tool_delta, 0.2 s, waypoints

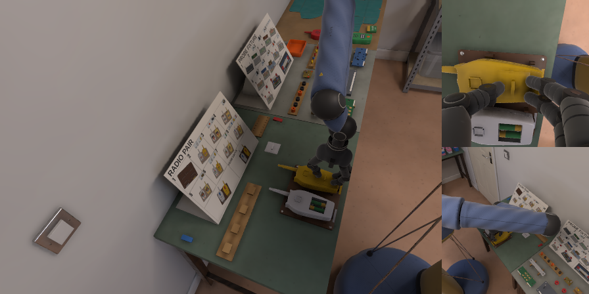R 255 910 547, -2 100 0, 91 2 -41, 33, tips 0 -29 176, 15 26 177, -15 26 177. Base. Camera 979, -12 78 62, 99 15 0

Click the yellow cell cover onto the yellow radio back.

R500500508500499500485t500504499i500497501m500499500 B500500500
